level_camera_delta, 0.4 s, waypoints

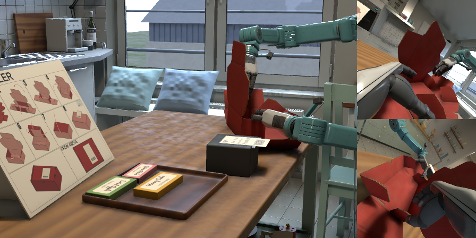R 229 295 1767, -22 98 0, -2 0 -100, 36, tips 15 21 124, 21 72 126, 3 72 125. L 296 330 1536, 21 23 95, 96 15 -25, 96, tips 15 12 123, 21 -106 124, 5 -107 126. Base. Camera 1253, 0 21 98, 100 0 0

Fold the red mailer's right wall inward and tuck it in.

R566483508500503480501t500499500i500500500m500500500 L500505500500500497500t500500500i500500500m493501500 B500500500
